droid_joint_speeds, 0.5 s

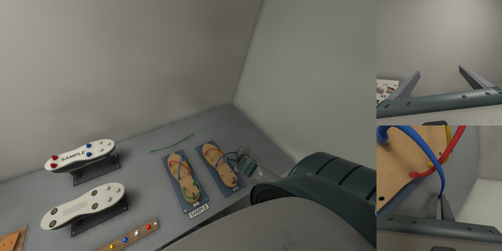R joints -29 36 -4 124 -13 -70 -14, 384 -502 848, 52 -47 -71, 48 -53 70, 10. L joints -28 43 67 144 -107 52 23, 429 511 1355, 99 -9 -7, -7 -96 28, 128. Torso joints 878. Base. Head -27 49. Camera 121 -35 1601, 59 -30 -75, -45 -89 0

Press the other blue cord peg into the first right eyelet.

[0.08, 0.05, -0.01, 0.07, 0.19, -0.14, -0.08, 1.00, 0.00, 0.00, 0.00, 0.00, 0.00, 0.00, 0.00, 0.00, 0.000, 0.000, 0.000, 0.000, 0.00, 0.00]
